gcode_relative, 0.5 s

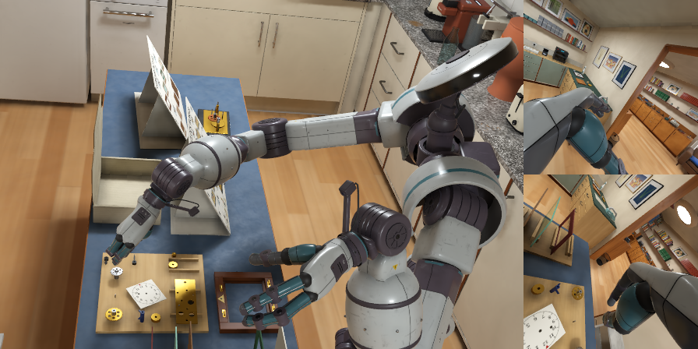R 805 175 171, 35 -4 -93, 38 92 11, 5, tips 22 40 153, 24 76 155, 9 54 93. L 470 635 610, 90 3 -44, -2 -99 -11, 119, tips 21 14 152, 30 -130 154, 6 -130 154. Base. Camera 520 1418 1396, -3 -81 -58, -99 -7 15

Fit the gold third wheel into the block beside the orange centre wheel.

T1 G91 G1 X8.7 Y64.4 Z-51.1 A-4.1 B1.7 C4.2 S4.8
